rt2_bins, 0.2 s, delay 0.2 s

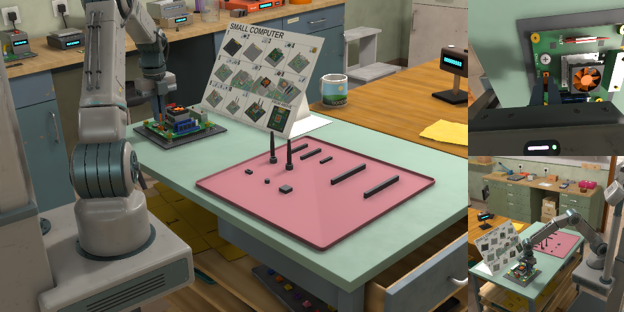R 397 447 65, 0 0 -100, 100 2 0, 6. Base. Camera -265 -983 626, 49 77 -41, 83 -56 -6

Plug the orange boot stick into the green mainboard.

0 128 128 124 128 128 128 254 128 128 128
